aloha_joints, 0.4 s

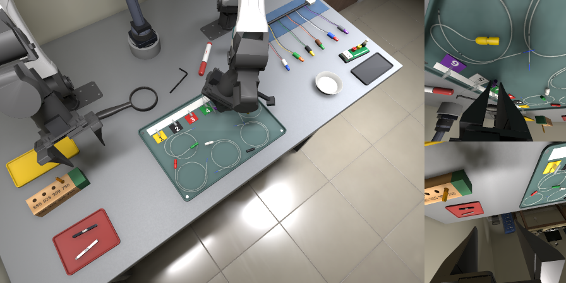R joints -6 -32 130 43 82 -7, 310 -308 138, 63 7 -77, -7 100 3, 75. L joints 35 27 93 67 65 -108, 339 62 22, -34 -29 -89, 63 -78 1, 17. Camera 638 -242 700, -30 29 -91, 59 80 6
[0.610, 0.480, 1.620, 1.172, 1.126, -1.886, 0.23, -0.100, -0.562, 2.269, 0.753, 1.440, -0.115, 1.00]

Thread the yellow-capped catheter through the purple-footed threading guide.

[0.609, 0.379, 1.622, 1.136, 1.186, -1.559, 0.23, -0.100, -0.562, 2.269, 0.753, 1.440, -0.115, 1.00]
